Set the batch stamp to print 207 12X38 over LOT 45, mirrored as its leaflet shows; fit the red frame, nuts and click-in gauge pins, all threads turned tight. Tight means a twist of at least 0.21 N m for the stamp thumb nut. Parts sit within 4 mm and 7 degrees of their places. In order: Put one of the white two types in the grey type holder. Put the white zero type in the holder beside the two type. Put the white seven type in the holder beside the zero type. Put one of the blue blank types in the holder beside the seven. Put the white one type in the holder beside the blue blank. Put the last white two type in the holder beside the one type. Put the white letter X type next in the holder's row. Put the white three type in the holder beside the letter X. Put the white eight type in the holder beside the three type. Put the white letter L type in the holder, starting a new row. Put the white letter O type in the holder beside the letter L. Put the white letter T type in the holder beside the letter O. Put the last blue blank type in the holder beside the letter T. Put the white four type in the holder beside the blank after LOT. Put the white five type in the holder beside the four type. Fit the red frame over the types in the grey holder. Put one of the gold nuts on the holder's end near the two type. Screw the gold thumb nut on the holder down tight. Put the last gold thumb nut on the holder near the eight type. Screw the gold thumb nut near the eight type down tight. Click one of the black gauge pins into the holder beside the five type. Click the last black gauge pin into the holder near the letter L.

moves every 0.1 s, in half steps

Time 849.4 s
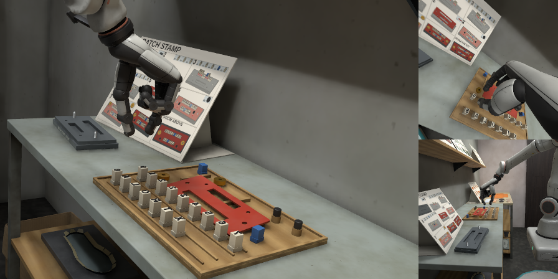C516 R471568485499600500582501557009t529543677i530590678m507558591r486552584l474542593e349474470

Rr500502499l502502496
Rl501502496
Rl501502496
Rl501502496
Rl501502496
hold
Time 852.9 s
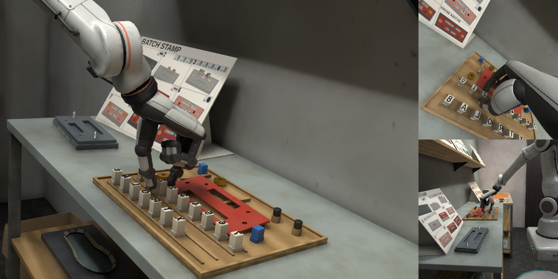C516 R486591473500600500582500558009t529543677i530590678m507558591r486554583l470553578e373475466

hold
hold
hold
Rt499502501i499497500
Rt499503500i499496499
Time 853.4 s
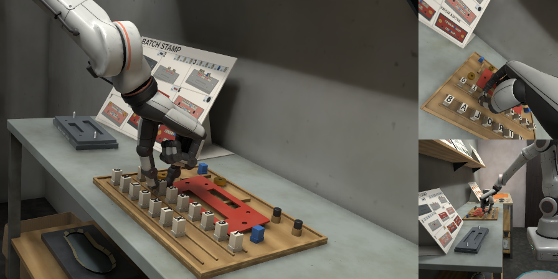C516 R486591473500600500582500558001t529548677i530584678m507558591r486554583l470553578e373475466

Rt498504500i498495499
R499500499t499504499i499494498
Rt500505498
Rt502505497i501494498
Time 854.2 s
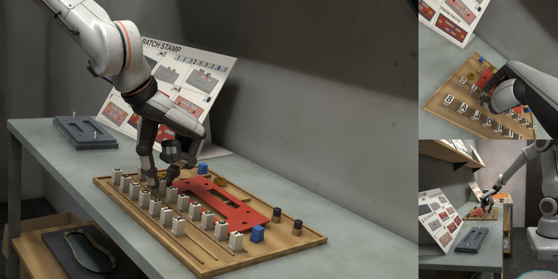C516 R485589473500600500582500558000t529548676i530582678m507558591r486554583l470553578e372475466

R479426532500502500500
R460434566
R441456595500502500500
R431480613500504500500
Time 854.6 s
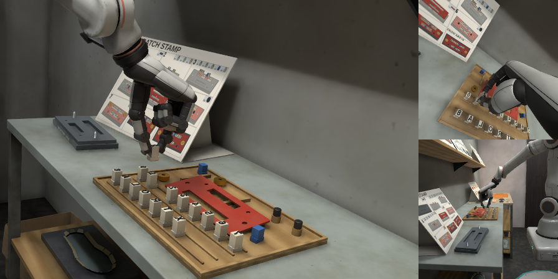C516 R478576485501600500583500556000t529548676i530582678m507558591r486554583l470553578e357474469

R425494619501504501500
R425494619501502501500
R428496616501502501500
R428498618503504503500
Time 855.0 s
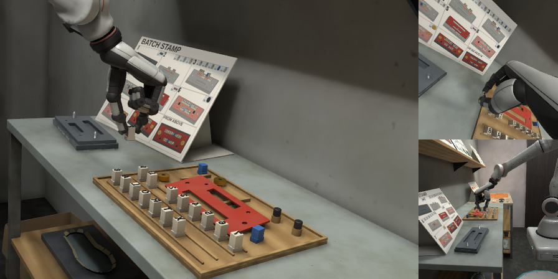C516 R462574511501600499584500554000t529548676i530582678m507558591r486554583l470553578e342475465

R428500616
R431500613503502503500
R433500610503502500500
R435504608504504501500
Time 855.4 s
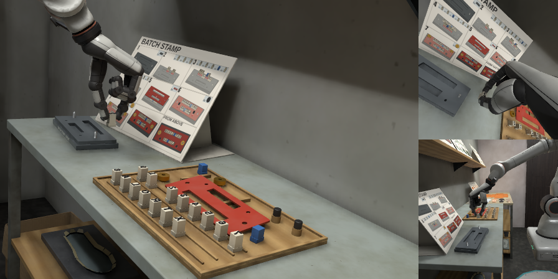C516 R447574535501600499586500552000t529548676i530582678m507558591r486554583l470553578e341476458

R437514602503504503500
R443528594
R459540563503502503500
R487546518
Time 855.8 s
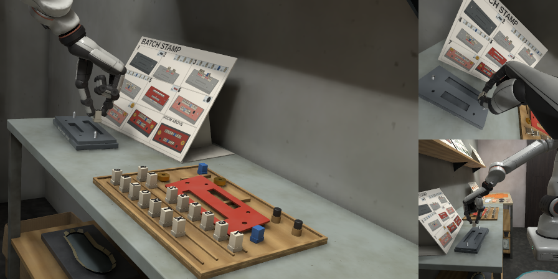C516 R435580555501600498587500550000t529548676i530582678m507558591r486554583l470553578e349474460

R503538494
R505518491
R501502496
hold
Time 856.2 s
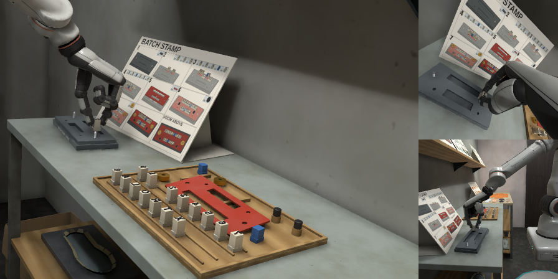C516 R435585554500600500587500550000t529548676i530582678m507558591r486554583l470553578e351474461

hold
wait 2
R503500497
hold
hold
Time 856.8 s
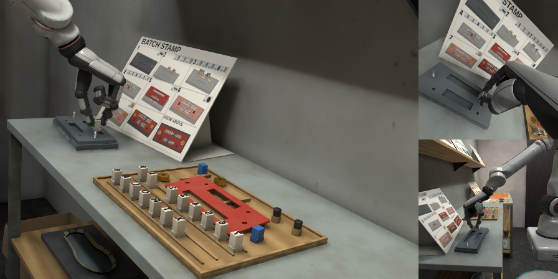C516 R436585554500600500587500550000t529548676i530582678m507558591r486554583l470553578e350474461

R501500499
R507502498
R511502499500502500500
R510502501
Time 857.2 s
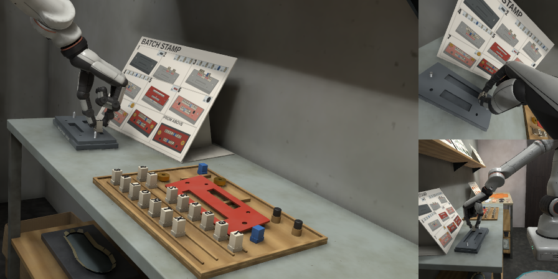C516 R437585554500600500587500549000t529548676i530582678m507558591r486554583l470553578e351474462

R506504500
R503506500
R503508500
R501508499
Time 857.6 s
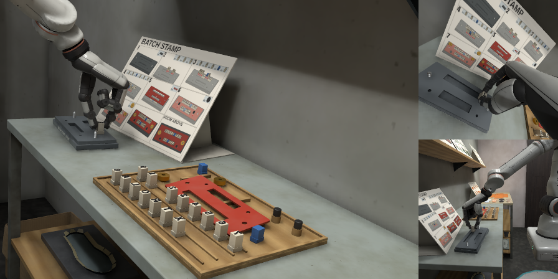C516 R438587554500600500587500549000t529548676i530582678m507558591r486554583l470553578e352474464

R500508497
R500506497
R501506499
hold
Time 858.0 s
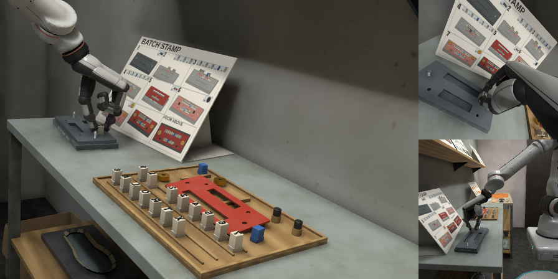C516 R438589554500600500587500549000t529548676i530582678m507558591r486554583l470553578e353474464

hold
hold
Rt504493500i500507500
Rt506490500i499507500
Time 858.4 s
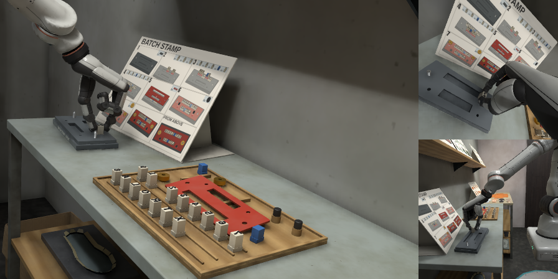C516 R438589554500600500587500549002t530547676i530583678m507558591r486554583l470553578e353474464

Rt507488499i499507500
Rt500498500i500505500
Rt495504501i501502500
Rt494506501i501500500
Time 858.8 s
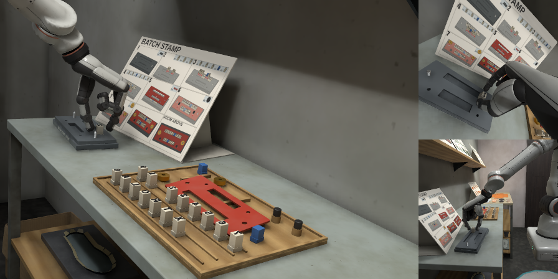C516 R438589554500600500587500549012t532541677i530591678m507558591r486554583l470553578e353474464

Ri500499500
hold
hold
R500472497
R505448488
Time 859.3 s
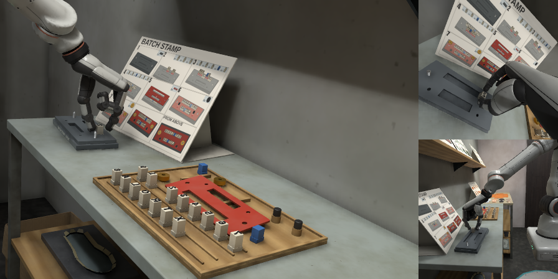C516 R438588554500600500587500549009t530543677i530590678m507558591r486554583l470553578e352474464

R526444451501498499500
R546464413500496500500
R557480398499496501500
R557490398499496501500
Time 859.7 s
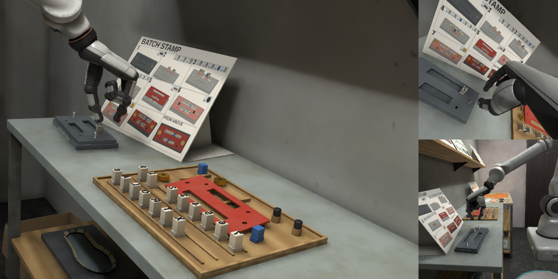C516 R446578538500600501586500551009t530543677i530590678m507558591r486554583l470553578e344475459

R557494398499496499500
R558496396499496499500
R557498395497494500500
R561502388496494499500
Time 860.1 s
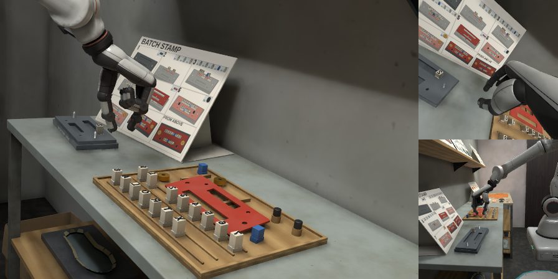C516 R459577517499600501584500554009t530543677i530590678m507558591r486554583l470553578e342475465

R567504380497496497500
R565506383497496497500
R556516397496496499500
R534532436
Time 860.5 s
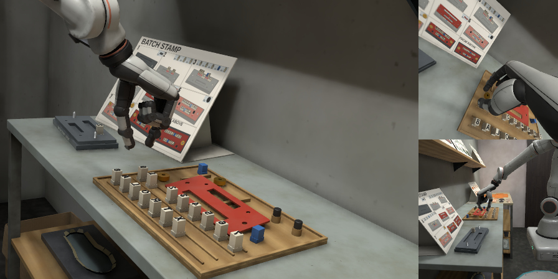C516 R472579492500600501582499557009t530543677i530590678m507558591r486554583l470553578e353474469

R515540471
R504526493
hold
hold
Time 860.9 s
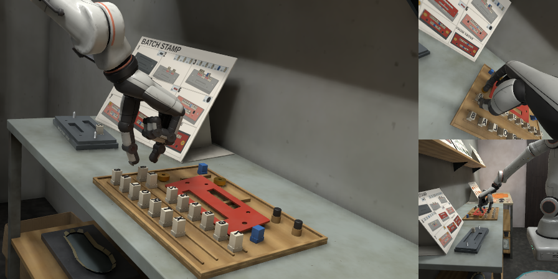C516 R474584489500600500582500557009t530543677i530590678m507558591r486554583l470553578e358474469

hold
hold
hold
R497500500500498500500
hold
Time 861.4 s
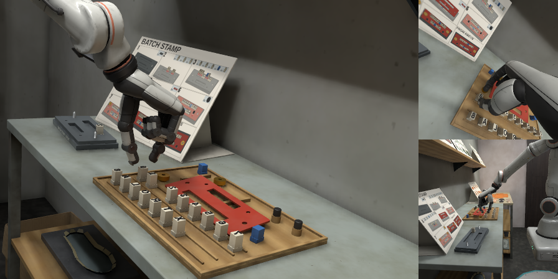C516 R474584489500600500582500557009t530543677i530590678m507558591r486554583l470553578e357474469

R499498501
hold
hold
R499514499
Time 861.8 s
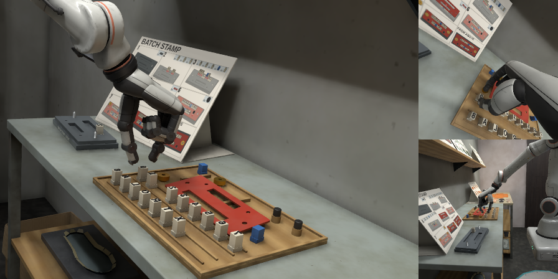C516 R474584489500600500582500558009t530543677i530590678m507558591r486554583l470553578e357474469

R500526500500502500500
R500532500
R500526500
R499516499
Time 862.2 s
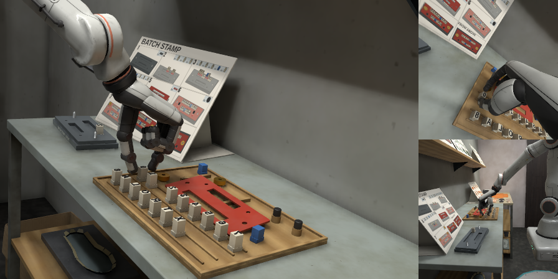C516 R474590489500600500582500557009t530543677i530590678m507558591r486554583l470553578e361474469

hold
hold
hold
R500498500501500501500
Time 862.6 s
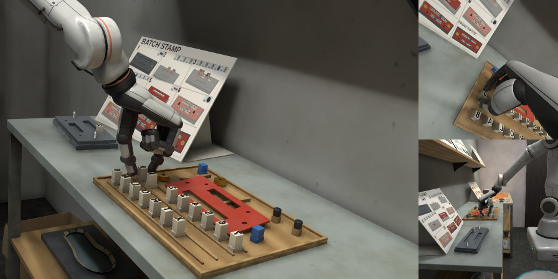C516 R474591489500600500582500557009t530543677i530590678m507558591r486554583l470553578e361474469

Rt499506500i500493500
hold
Ri500494500
hold
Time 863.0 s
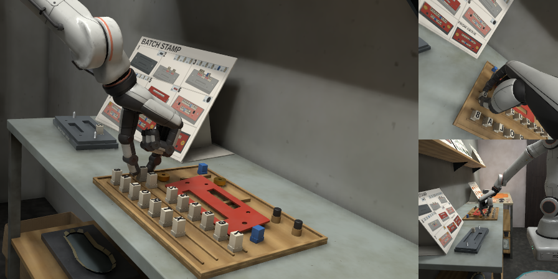C516 R474591489499600500582500557001t529548677i530584678m507558591r486554583l470553578e361474469

Rt500502500i500497500
Rt500503500i500496499
Rt500504500i500495499
Rt501505499i500495498
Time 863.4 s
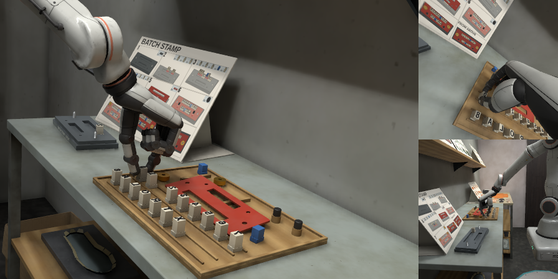C516 R474591489499600500582500557000t529549678i530583679m507558591r486554583l470553578e361474469

Ri500495498
Rt502505498
hold
hold
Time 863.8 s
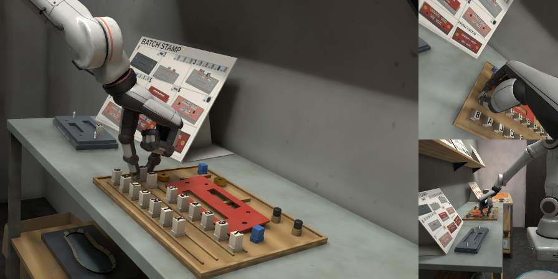C516 R474591489499600500582500557000t530549677i530583678m507558591r486554583l470553578e361474469

hold
R499472499
R496444504
R482428532499502499500
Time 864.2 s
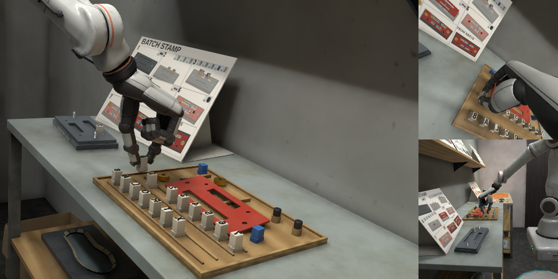C516 R474583490500600500582500557000t530549677i530583678m507558591r486554583l470553578e358474469

R462432566
R443454596500504500500
R434480612501504501500
R432494617501504501500
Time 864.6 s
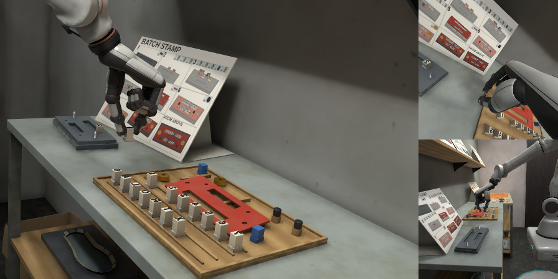C516 R461575511500600499584500554000t530549677i530583678m507558591r486554583l470553578e343475466

R438496611501504501500
R439498607
R439498607501502501500
R439500607501504501500
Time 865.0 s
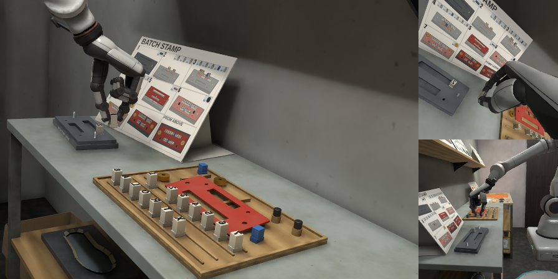C516 R448575534501600498585500552000t530549677i530583678m507558591r486554583l470553578e341476459

R438504608503504503500
R438510608504504501500
R446522596504504501500
R456536576
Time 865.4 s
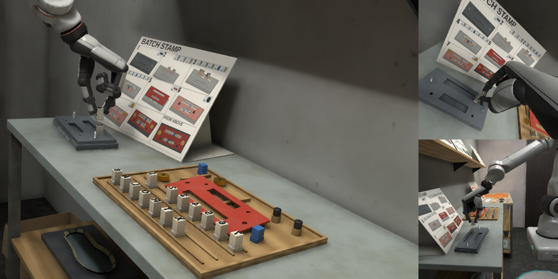C516 R436578556501600499587500549000t530549677i530583678m507558591r486554583l470553578e349475460

R482546532503502503500
R501542499
R505524488
R503506494
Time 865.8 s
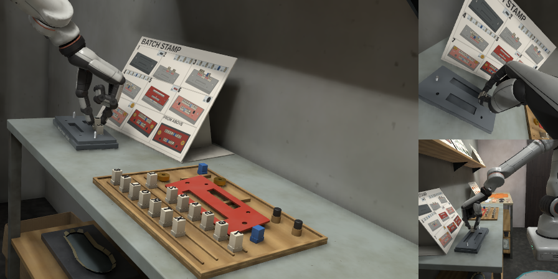C516 R435585558500600499587500549000t530549677i530583678m507558591r486554583l470553578e353474464

hold
hold
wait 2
R501498496
hold
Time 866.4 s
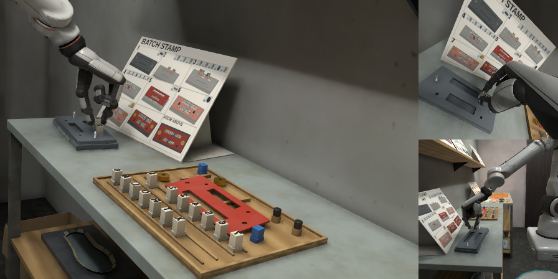C516 R435585558500600500587500549000t530549677i530583678m507558591r486554583l470553578e353474463

hold
hold
R503504497499496501500
R506508497497494500500
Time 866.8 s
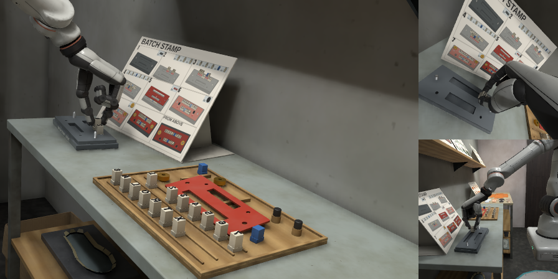C516 R435585557500600499587500550000t530549677i530583678m507558591r486554583l470553578e353474464

R504508498499496501500
R503508500500498500500
R501508499
R500508497
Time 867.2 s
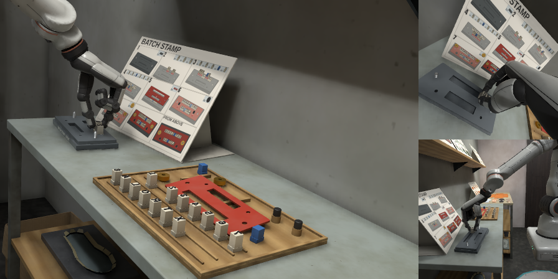C516 R436588557500600499586501552000t530549677i530583678m507558591r486554583l470553578e354474465

R501508496
R501506496
hold
R501500499
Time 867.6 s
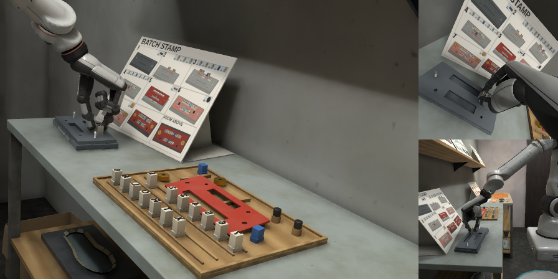C516 R436589557500600499586501552000t530549677i530582678m507558591r486554583l470553578e354474465

hold
hold
Rt502493500i500507500
Rt503488499
Rt504485499i499507500
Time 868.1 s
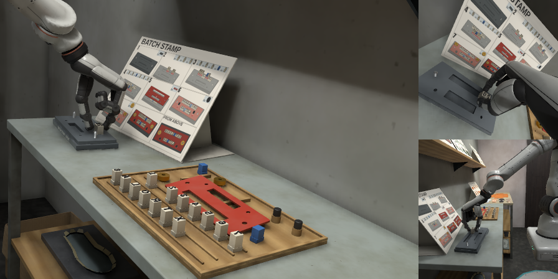C516 R436589557500600499586501552012t533540677i530588678m507558591r486554583l470553578e354474466

Rt500496500i500504500
Rt497504501i500501500
Rt496508501
hold
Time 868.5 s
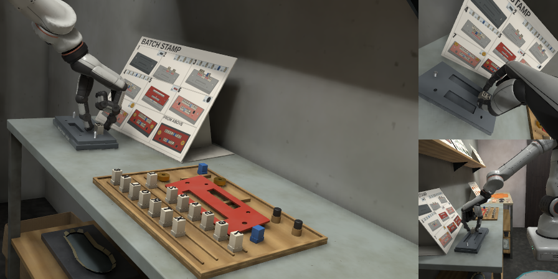C516 R436589557500600499586501552011t530542677i530590678m507558591r486554583l470553578e354474466

hold
Rt499501500
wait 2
R500474497
R504450490
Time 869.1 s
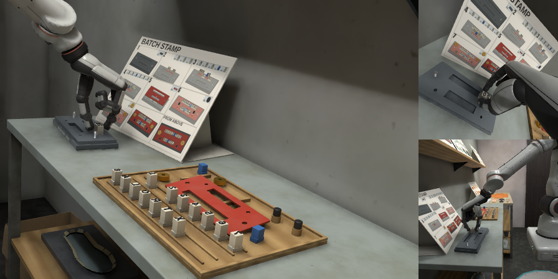C516 R436587557500600499586501552009t529543677i530590678m507558591r486554583l470553578e353474465

R525446458
R550464421
R565478395500498500500
R569488390
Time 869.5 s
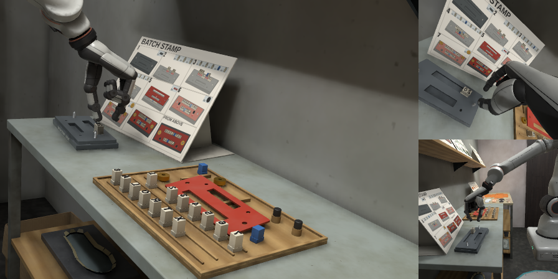C516 R443579545500600499585501552009t529543677i530590678m507558591r486554583l470553578e346475460

R571492386500498500500
R572494384497498500500
R571494386
R573496383497498497500
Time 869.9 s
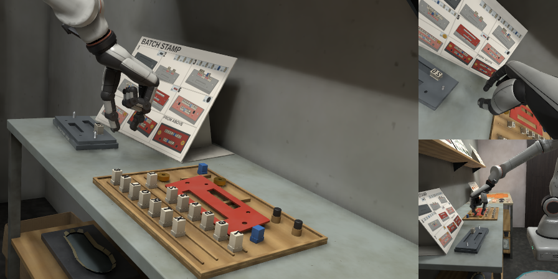C516 R460577518499600500585501553009t529543677i530590678m507558591r486554583l470553578e345475465

R573498383
R573498383
R572498384
R572500384497498500500
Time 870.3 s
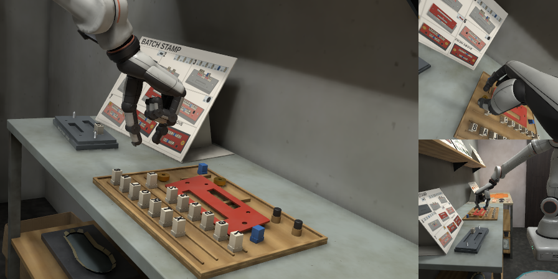C516 R474576497500600501584500554009t529543677i530590678m507558591r486554583l470553578e355474469

R572500384
R571502386
R568502389496498499500
R571502386
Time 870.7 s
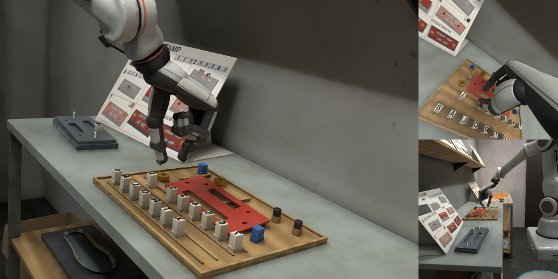C516 R492576469499600500583500556009t529543677i530590678m507558591r486554583l470553578e373475466

R569504387499500499500
R568504389499500499500
R568504389
R569504387499498499500
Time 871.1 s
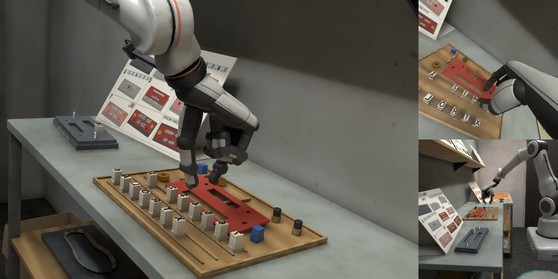C516 R505577447499600500582501557009t529543677i530590678m507558591r486554583l470553578e391482456

R565508395
R557512406
R538526437
R517536472
